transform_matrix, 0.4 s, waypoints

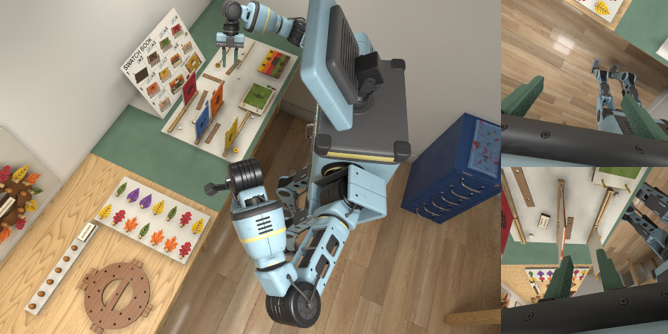R 450 -354 1063, -8 53 -84, -99 -15 0, 34. L 283 319 1229, 0 0 -100, 0 -100 0, 110. Base. Camera 259 647 2120, 2 -46 -89, -98 -16 6
right matrix: 0.127 -0.989 -0.076 0.450 -0.834 -0.148 0.532 -0.354 -0.537 -0.004 -0.843 1.063; gripper: 0.034
left matrix: 1.000 0.000 -0.005 0.283 0.000 -1.000 -0.002 0.319 -0.005 0.002 -1.000 1.229; gripper: 0.110
base: 0.000 0.000 0.000

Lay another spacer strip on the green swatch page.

right matrix: 0.375 -0.927 -0.017 0.467 -0.841 -0.348 0.415 -0.379 -0.390 -0.141 -0.910 1.021; gripper: 0.037
left matrix: 1.000 0.001 0.000 0.282 0.001 -1.000 0.000 0.320 0.000 0.000 -1.000 1.228
base: 0.000 0.000 0.001
